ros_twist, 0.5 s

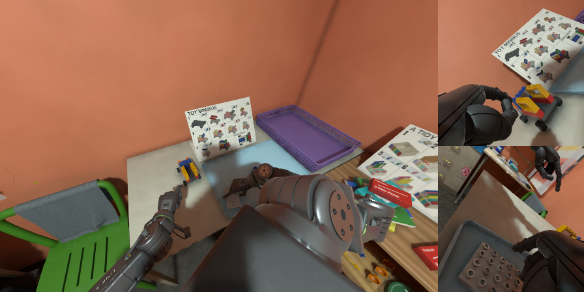R 265 -372 774, 13 13 -98, 69 70 19, 39, tips 13 13 90, 18 94 102, 6 36 62, -8 34 56, -18 33 50. L 407 -165 869, 32 -34 -88, -61 64 -47, 0, tips 28 -66 79, 24 -92 102, 4 -34 54, -8 -32 49, -18 -31 46. Base. Head -50 44. Camera 105 -65 1427, 47 -55 -69, -76 -65 0

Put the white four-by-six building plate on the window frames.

right_twist: {linear: {x: 0.000, y: -0.001, z: -0.041}, angular: {x: 0.00, y: 0.00, z: -0.02}}
right_gripper: {position: 0.040}
right_thumb: {thumb_x: 0.000, thumb_y: 0.000, thumb_z: 0.000}
right_index: {index_x: 0.000, index_y: 0.000, index_z: 0.000}
right_middle: {middle_x: 0.000, middle_y: 0.000, middle_z: 0.000}
right_ring: {ring_x: 0.000, ring_y: 0.000, ring_z: 0.000}
right_little: {little_x: 0.000, little_y: 0.000, little_z: 0.000}
left_twist: {linear: {x: 0.000, y: 0.000, z: 0.000}, angular: {x: 0.00, y: 0.00, z: 0.00}}
left_gripper: {position: 0.000}
left_thumb: {thumb_x: 0.000, thumb_y: 0.000, thumb_z: 0.000}
left_index: {index_x: 0.000, index_y: 0.000, index_z: 0.000}
left_middle: {middle_x: 0.000, middle_y: 0.000, middle_z: 0.000}
left_ring: {ring_x: 0.000, ring_y: 0.000, ring_z: 0.000}
left_little: {little_x: 0.000, little_y: 0.000, little_z: 0.000}
cmd_vel: {linear: {x: 0.000, y: 0.000}, angular: {z: 0.000}}
head: {pan: 0.00, tilt: 0.00}
